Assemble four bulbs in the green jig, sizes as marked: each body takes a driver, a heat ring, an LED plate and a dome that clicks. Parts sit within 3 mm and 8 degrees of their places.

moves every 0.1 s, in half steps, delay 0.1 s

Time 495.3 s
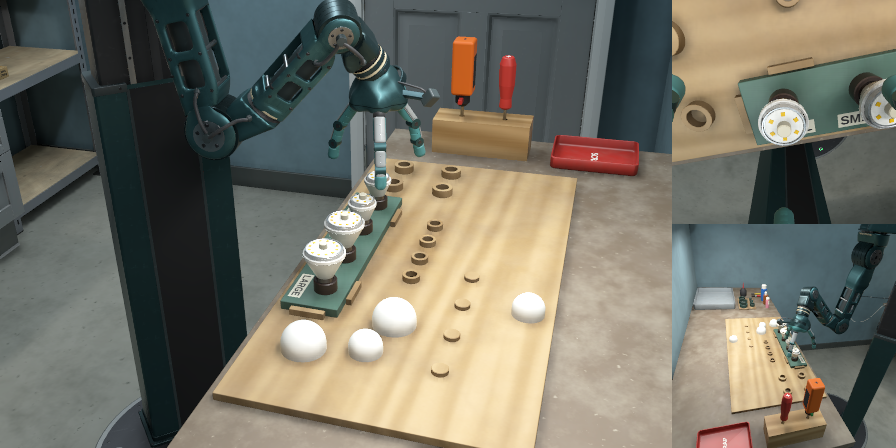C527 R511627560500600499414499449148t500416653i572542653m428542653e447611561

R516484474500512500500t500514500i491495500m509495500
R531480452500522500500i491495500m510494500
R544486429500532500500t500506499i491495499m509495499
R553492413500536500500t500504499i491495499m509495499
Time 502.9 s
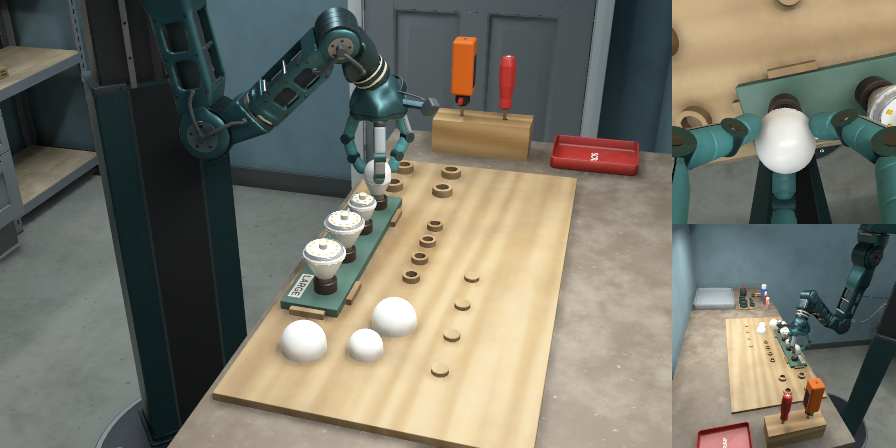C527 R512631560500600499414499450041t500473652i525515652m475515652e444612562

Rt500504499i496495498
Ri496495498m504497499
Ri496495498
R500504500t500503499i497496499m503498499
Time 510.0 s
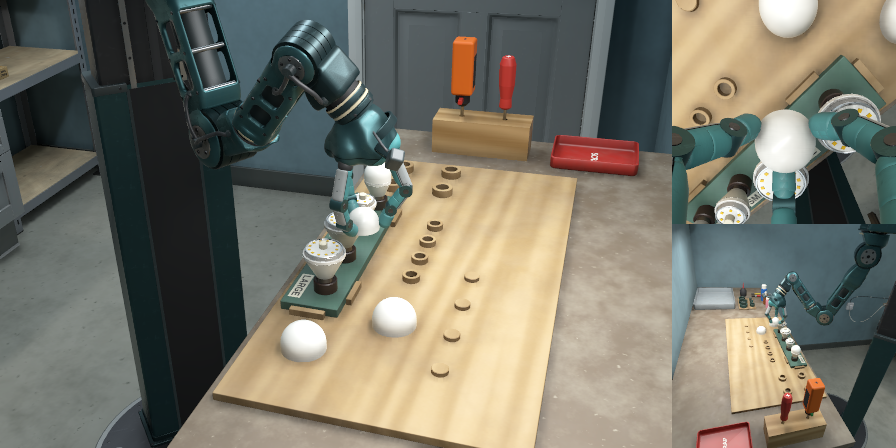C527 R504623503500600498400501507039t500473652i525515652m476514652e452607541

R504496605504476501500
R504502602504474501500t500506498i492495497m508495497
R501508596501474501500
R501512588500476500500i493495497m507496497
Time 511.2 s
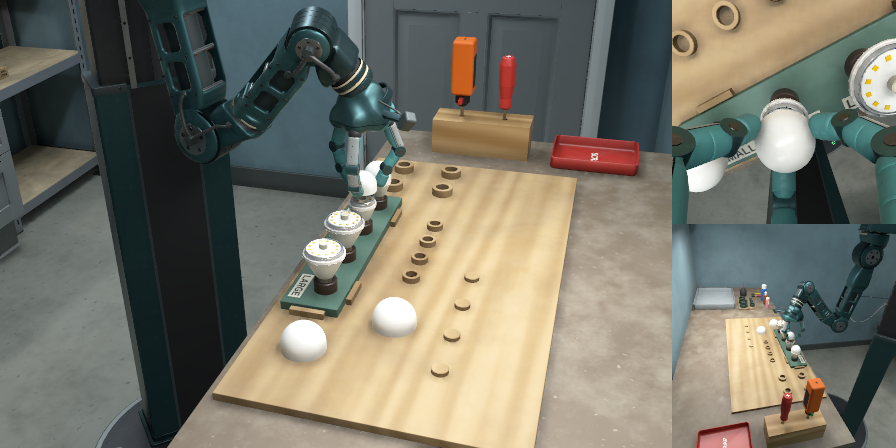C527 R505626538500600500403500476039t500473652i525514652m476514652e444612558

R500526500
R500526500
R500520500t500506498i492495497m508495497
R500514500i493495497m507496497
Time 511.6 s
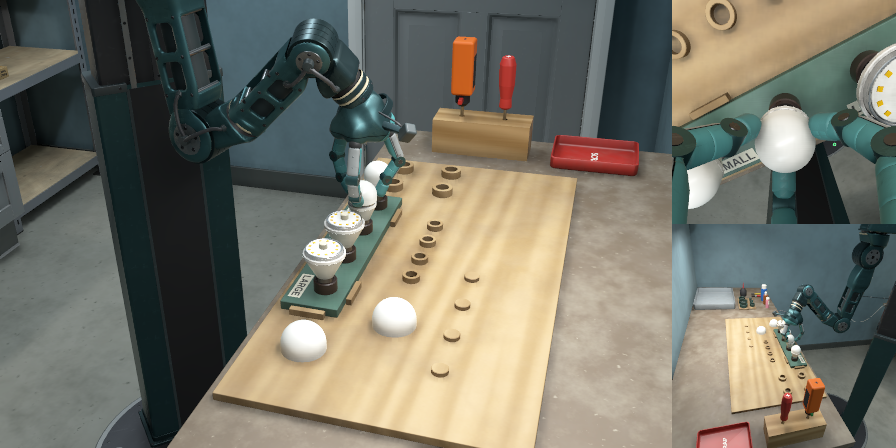C527 R505631538500600500403500476039t500473652i525514652m476514652e441612559

R500508500t500505498i493495498
R499500499i494495498m506496498
R499492499t500506498i493495498m507496498
R500488500t500507498i492494497m508495498
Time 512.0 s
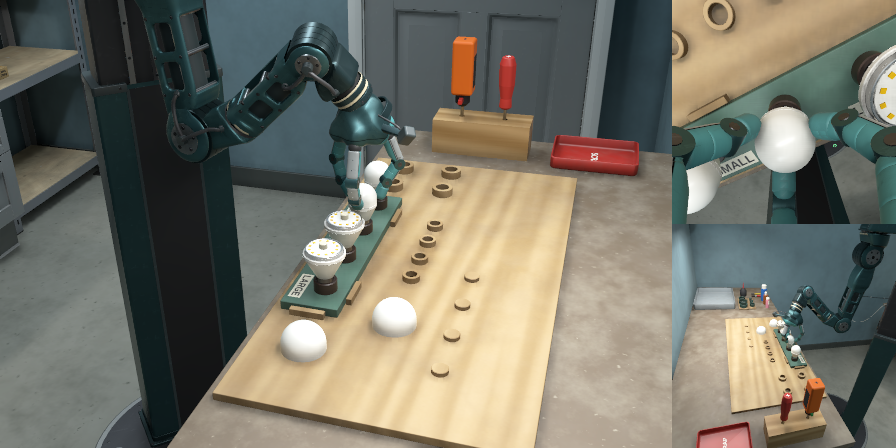C527 R504632538500600500403500476040t500473652i525515652m476514652e440612560

R500486500i492494497m508495497
R500490500i492494497
Rt500506498i493495497m507496497
Rt500505498i494495497m506496497
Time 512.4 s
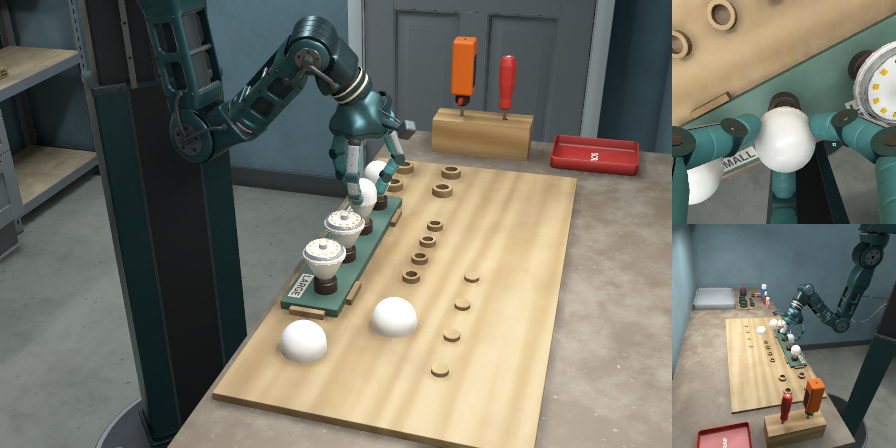C527 R504629538500600500403500476039t500473652i525514652m476514652e442612559

Ri494496498m505496498
Rt500504498i495496498
R500508500t500506498i493495498m506496498
R500516500t500505499i495496498m505496498
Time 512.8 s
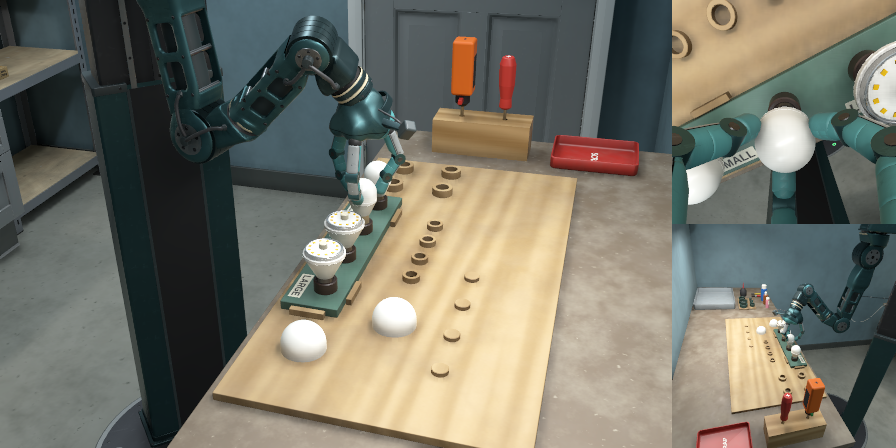C527 R505630538500600500403500476040t500472652i525515652m476514652e442612559

Rt500502500i498499500m502499500
Rt500499500i501500500m499500500
R500500500t500499500i501501500m499501500
Rt500498500i502501500m498501500
Rt500497500i502501500m498501500
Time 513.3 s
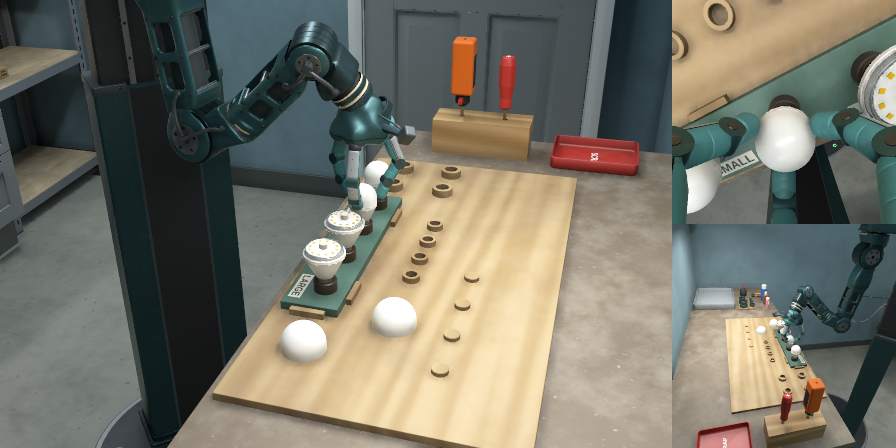C527 R505631538500600500403500476043t500471652i526515652m475515652e440612560

Rt500494500i505503500m495503500
Rt500494500i504502500m495503500
hold
Rt500498500
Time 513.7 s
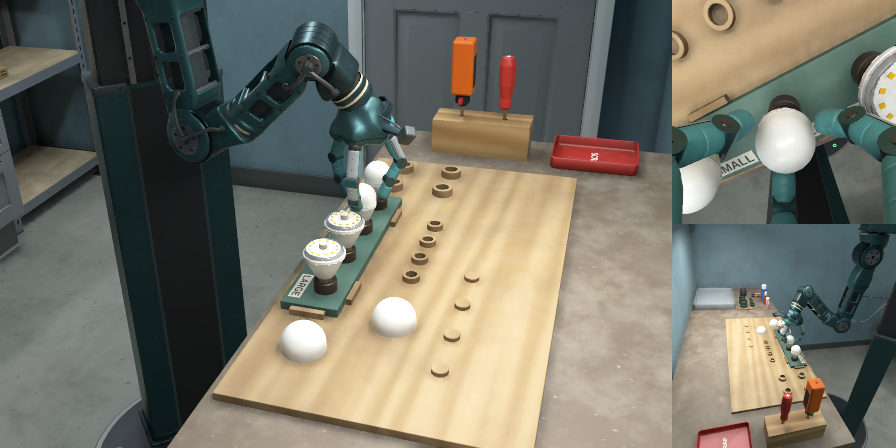C527 R505631538500600500403500476052t500466653i530518652m471517652e440612560

Rt500499500
hold
Ri501500500
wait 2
R500476500
R500454500
R502450491500502500500
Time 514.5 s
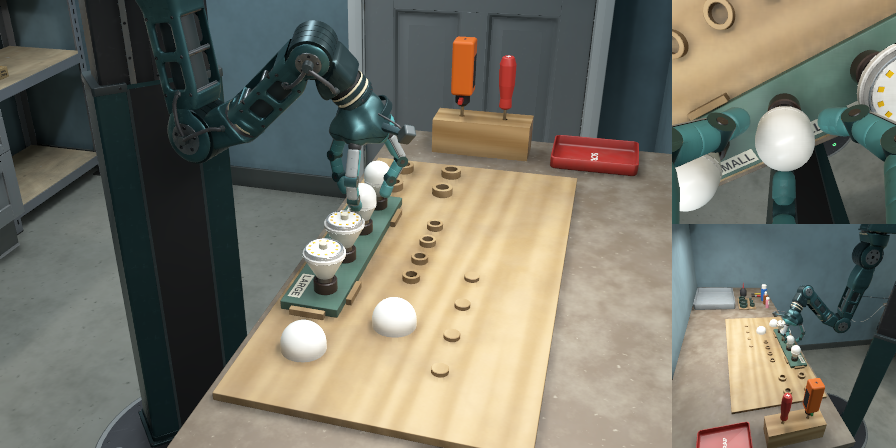C527 R504630538500600500403500476056t500463653i532518653m469518652e441612559

R503460476500508500500t500498500i502501500m498501500
R508474444500518500500t500492500i507504500m493504500
R512486416500524500500
R514496399500528500500
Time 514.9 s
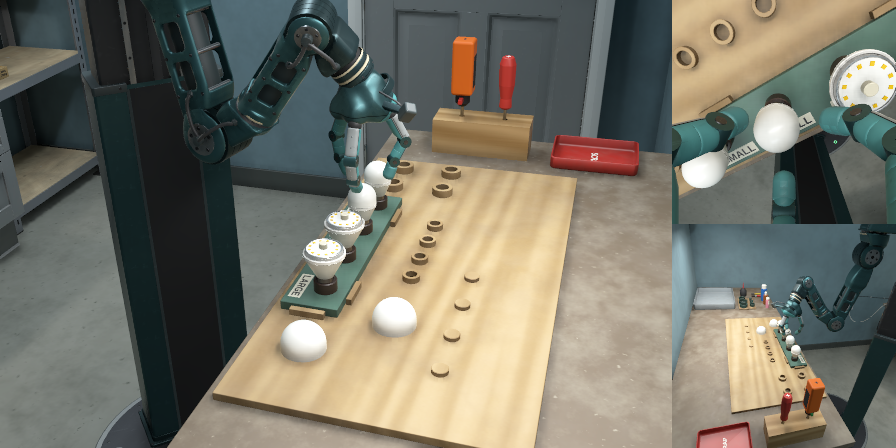C527 R506621530500600500401500485065t500459653i535520653m465520653e450610551

R515504392500528500500i502501500
R517510390499526501500
R515516392497524500500
R514522393497522500500
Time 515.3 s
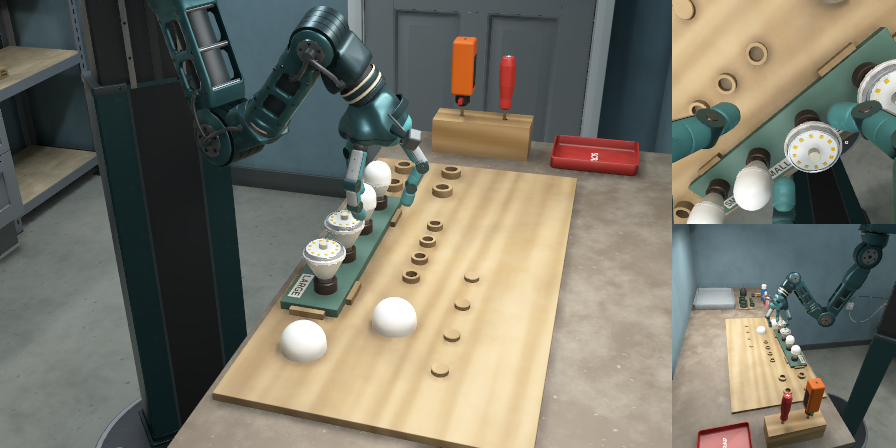C527 R509621510500600501400499503072t500456653i538522652m462522652e455607543

R514528396499520499500
R514534402499516499500
R512542413497514500500
R509544440497510500500
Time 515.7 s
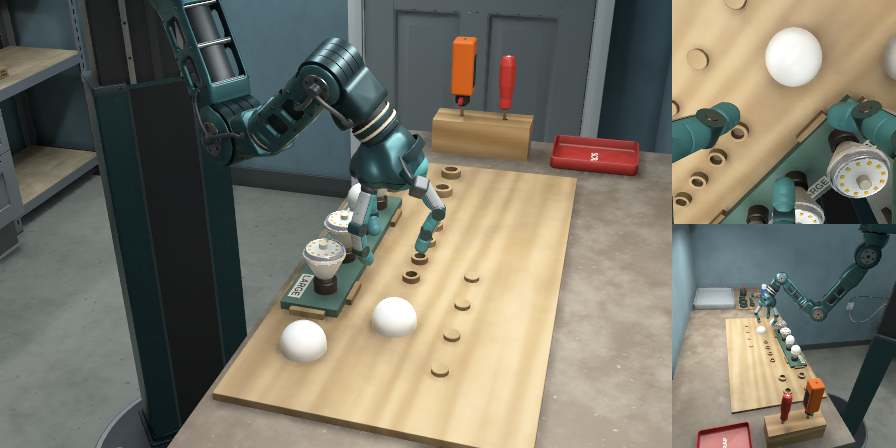C527 R512627487499600501402499517072t500456653i538522652m462522652e458603533

R506542467
R502526486
hold
hold
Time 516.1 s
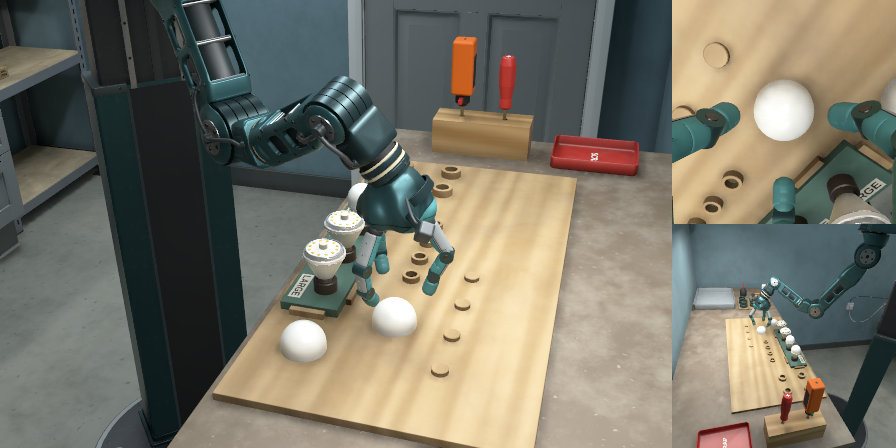C527 R513635478499600500402499522072t500456653i538522652m462522652e459601530

hold
R501520501
R500540500
R500548500
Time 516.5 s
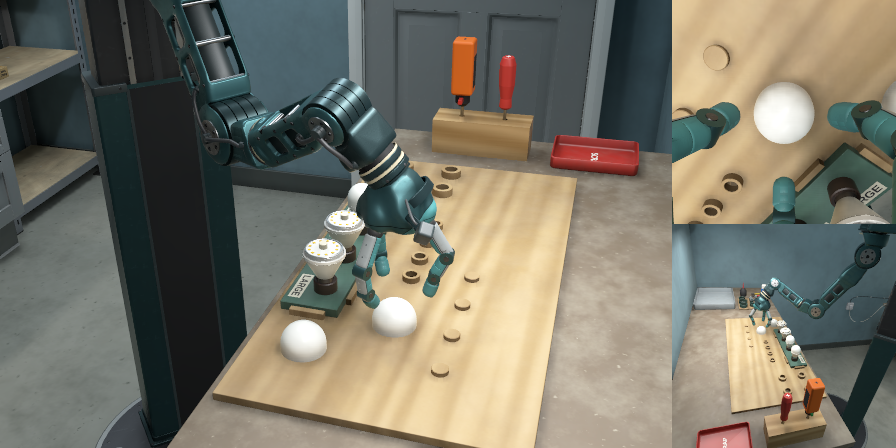C527 R513637478499600500402500522072t500456653i538522652m462522652e458601531

R500546500
R499538501
R499526501t500503500i498499500m502499500
R500514500t500505500i496497500m504498500
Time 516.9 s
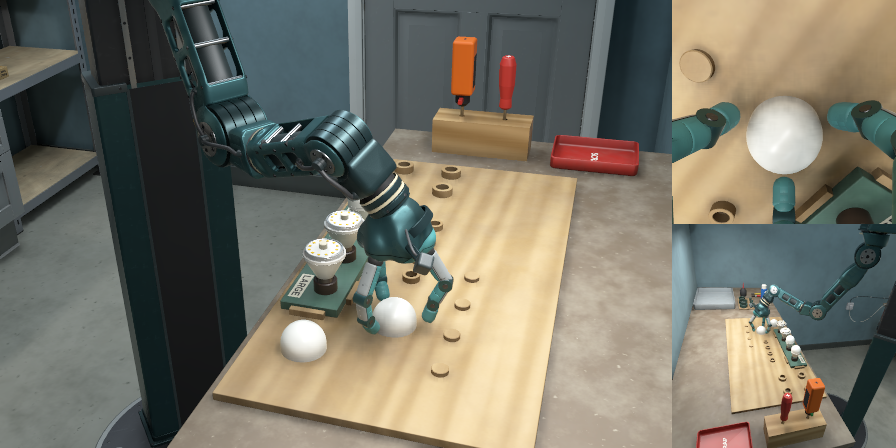C527 R513646478499600500402499522072t500456653i538522652m462522652e457603533

Rt500505500
R500502500t500505500i496497500m504497500
Rt500505500i496497500m504497500
Rt500501500i499500500m501499500
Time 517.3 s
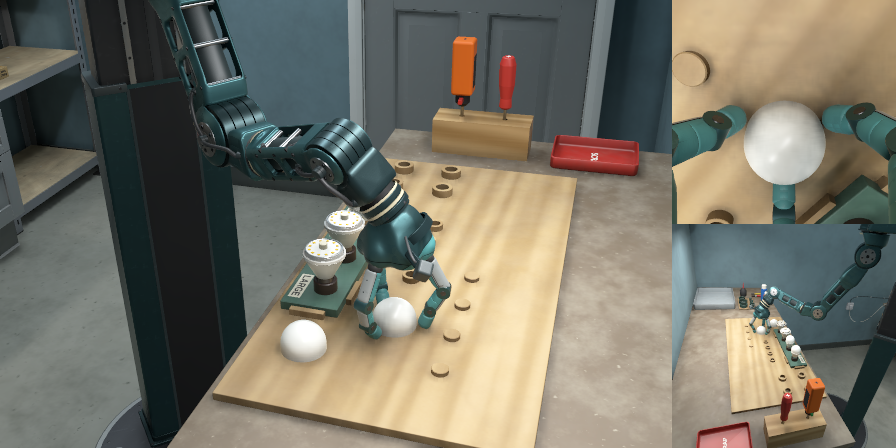C527 R513648478499600500402500522063t500461653i534520653m465520652e457603533

Rt500506498i492496498m509495498
Rt500512496i485491495m516491495
R500498500t500515495i481489493m519489493
R500492500t500512497i485491495m516491495
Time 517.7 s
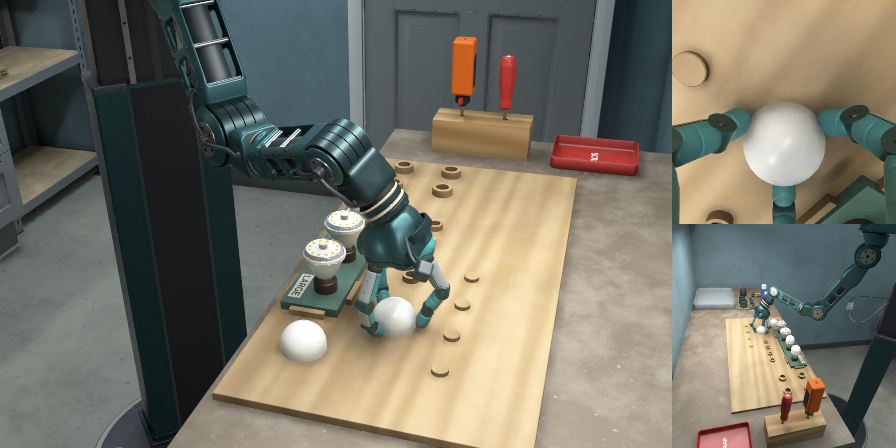C527 R513648478499600500402499522054t500465652i530518652m469518652e457603533

R500472503500502500500t500510497i487492495m513493496
R498446509500504500500t500508498i489494496m510494497
R490426526t500507498i491494497m509495497
R482416543500502500500t500506499i492495498m508495498
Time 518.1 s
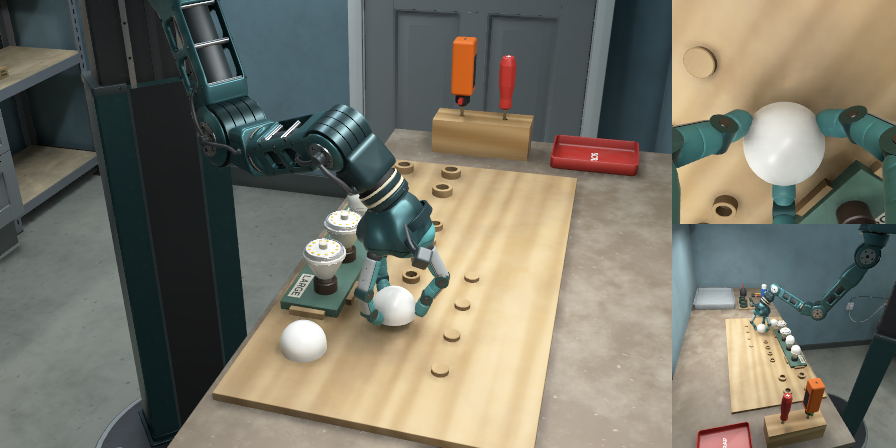C527 R513642479500600500403500523053t500466652i530517652m469518652e457603533

R474424563i493495498m507496498
R468436579t500505499
R464454589501496501500i494496498m506497499
R463466593501494501500t500504499i495496499m505497499
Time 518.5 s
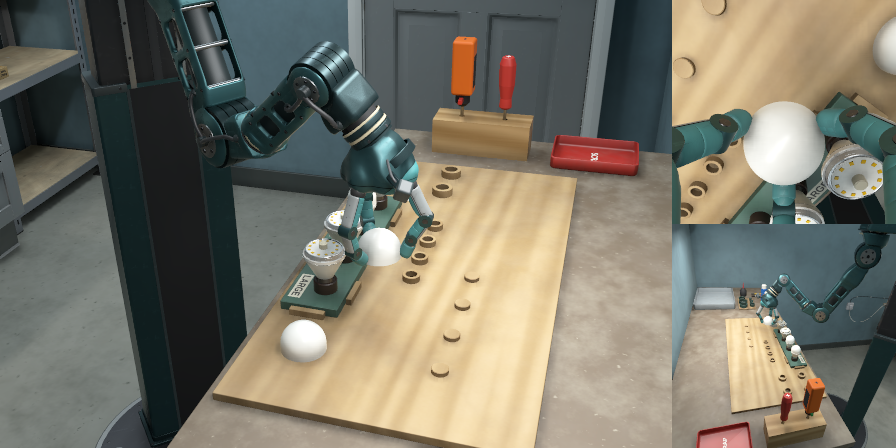C527 R507625494500600499403501524053t500465652i530517652m469518652e454606540

R464482592501494501500i496497499m504497499
R465496585501494501500t500503499i496497499
R472510566503494503500i496497499m503498499
R481518545i497497499
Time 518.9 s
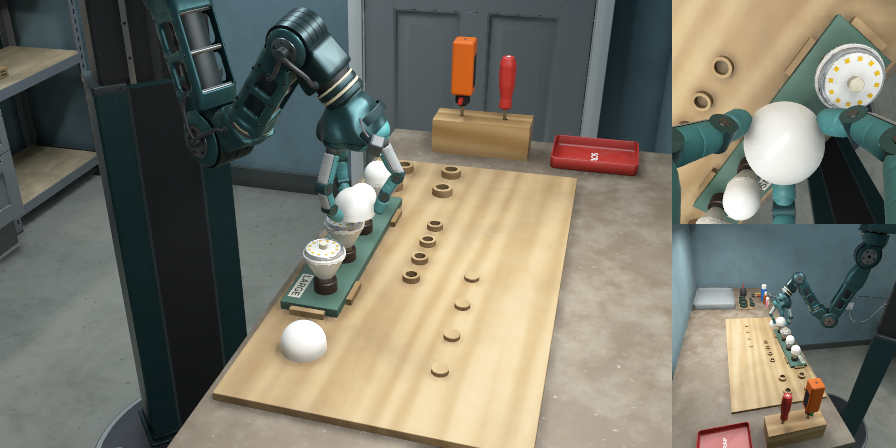C527 R500621511500600498402500520054t500465652i530518652m469518652e448610548

R492514523503498500500i496497499
Ri496497499m505497499
Rt500504499i495496498
Ri495496498
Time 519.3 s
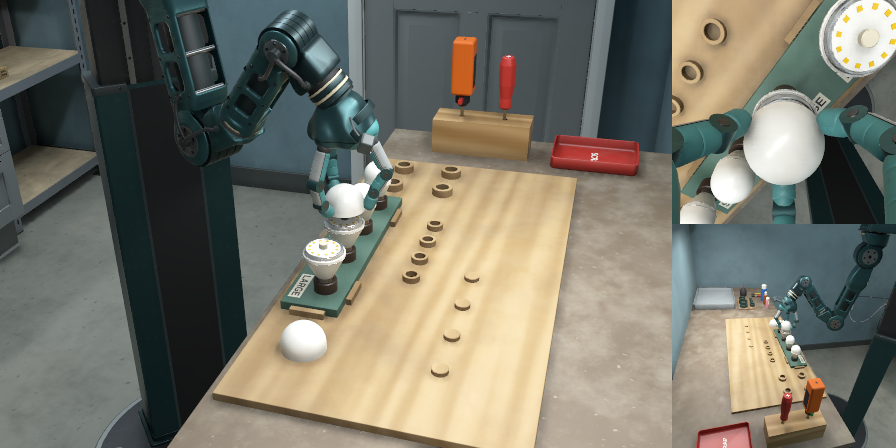C527 R497624517500600500402500518054t500465652i530518652m469518652e444611553

R500502500i495496498
R499514499
R497526500
R497526500
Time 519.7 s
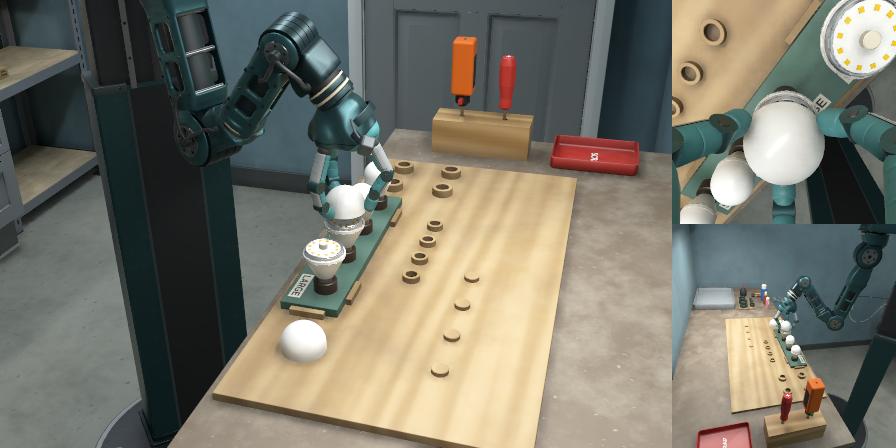C527 R497625517500600500402500518054t500465652i530517652m469518652e444611553

R500520500i495496499
R500514500i495496499
R500510500i496496499
R500502500i495496499
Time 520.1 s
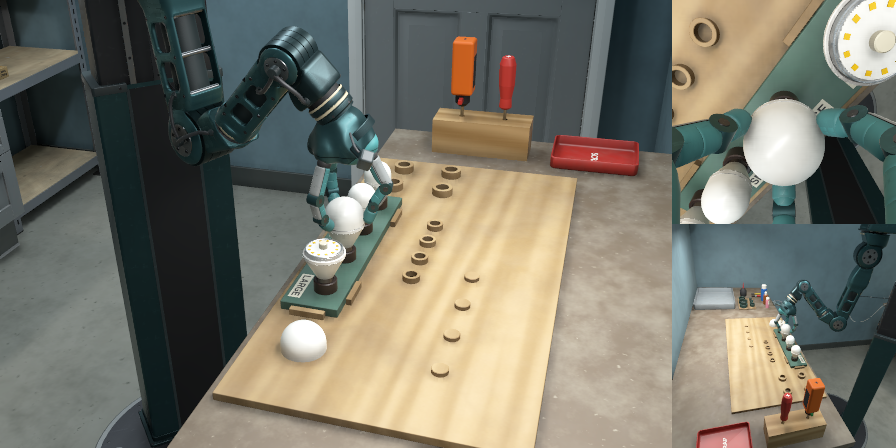C527 R497629517500600500402500518054t500465652i530518652m469518652e441612556

R500494500
R501488499t500505499i495496499m505496499
R501486499i495496498
R500490500t500504499i496496498m505497499
